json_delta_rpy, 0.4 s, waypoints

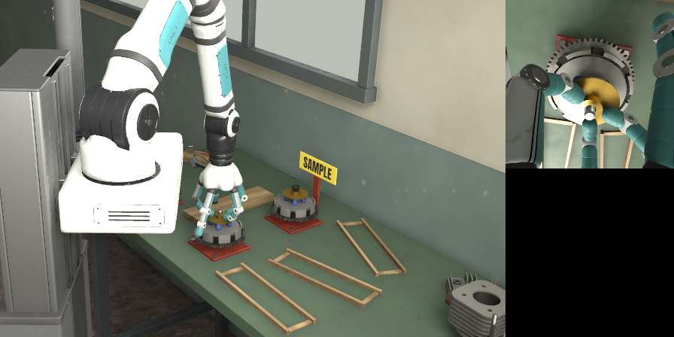R 252 368 85, 0 0 -100, 98 -18 0, 29, tips 0 -23 132, 96 -31 141, 13 18 133, -13 18 132, -103 -33 138. Base. Camera 229 -1237 904, 6 92 -39, 100 -5 4

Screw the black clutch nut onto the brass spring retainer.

{"arm": {"position": {"x": -0.4, "y": -0.1, "z": 3.1}, "grip": 0.21, "thumb": {"thumb_x": 0.0, "thumb_y": -2.7, "thumb_z": 0.5}, "index": {"index_x": 12.1, "index_y": -4.6, "index_z": -8.4}, "middle": {"middle_x": 1.4, "middle_y": 2.2, "middle_z": 0.6}, "ring": {"ring_x": -1.4, "ring_y": 2.2, "ring_z": 0.5}, "little": {"little_x": -6.9, "little_y": -2.3, "little_z": -5.7}}, "base": {"forward": -0.2, "left": 0.0, "turn_left": 0.0}}
